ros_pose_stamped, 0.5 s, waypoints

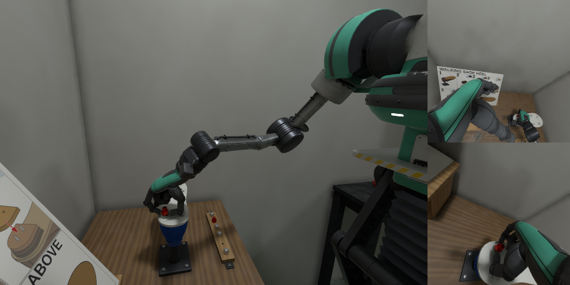R 522 -248 168, -1 -1 -100, 93 -37 0, 15, tips 17 25 106, 17 66 108, 7 45 63, -9 42 56, -22 41 51. L 497 30 646, -4 -73 -68, -93 -22 29, 96, tips 15 12 123, 21 -106 124, 4 -106 125, -13 -107 122, -28 -104 102. Base. Camera 514 262 494, -23 -94 -24, -97 23 2
right_pose: {position: {x: 0.5217, y: -0.2479, z: 0.1677}, orientation: {x: 0.827, y: 0.562, z: -0.006, w: 0.002}}
right_gripper: {position: 0.0149}
right_thumb: {thumb_x: 0.0173, thumb_y: 0.0254, thumb_z: 0.1064}
right_index: {index_x: 0.0174, index_y: 0.0656, index_z: 0.1082}
right_middle: {middle_x: 0.0066, middle_y: 0.0450, middle_z: 0.0630}
right_ring: {ring_x: -0.0094, ring_y: 0.0423, ring_z: 0.0557}
right_little: {little_x: -0.0223, little_y: 0.0412, little_z: 0.0508}
left_pose: {position: {x: 0.4974, y: 0.0299, z: 0.6461}, orientation: {x: 0.753, y: -0.522, z: 0.211, w: 0.340}}
left_gripper: {position: 0.0960}
left_thumb: {thumb_x: 0.0150, thumb_y: 0.0120, thumb_z: 0.1231}
left_index: {index_x: 0.0211, index_y: -0.1056, index_z: 0.1242}
left_middle: {middle_x: 0.0039, middle_y: -0.1062, middle_z: 0.1253}
left_ring: {ring_x: -0.0126, ring_y: -0.1069, ring_z: 0.1215}
left_little: {little_x: -0.0281, little_y: -0.1044, little_z: 0.1022}
base: {forward: 0.0000, left: 0.0000, turn_left: 0.000}

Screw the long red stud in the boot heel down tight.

right_pose: {position: {x: 0.5241, y: -0.2468, z: 0.1683}, orientation: {x: 0.443, y: 0.897, z: -0.002, w: -0.003}}
right_gripper: {position: 0.0126}
right_thumb: {thumb_x: 0.0173, thumb_y: 0.0274, thumb_z: 0.1065}
right_index: {index_x: 0.0175, index_y: 0.0664, index_z: 0.1082}
right_middle: {middle_x: 0.0066, middle_y: 0.0440, middle_z: 0.0733}
right_ring: {ring_x: -0.0098, ring_y: 0.0411, ring_z: 0.0630}
right_little: {little_x: -0.0215, little_y: 0.0389, little_z: 0.0587}
left_pose: {position: {x: 0.4981, y: 0.0302, z: 0.6457}, orientation: {x: 0.754, y: -0.521, z: 0.211, w: 0.340}}
base: {forward: -0.0001, left: 0.0001, turn_left: 0.000}
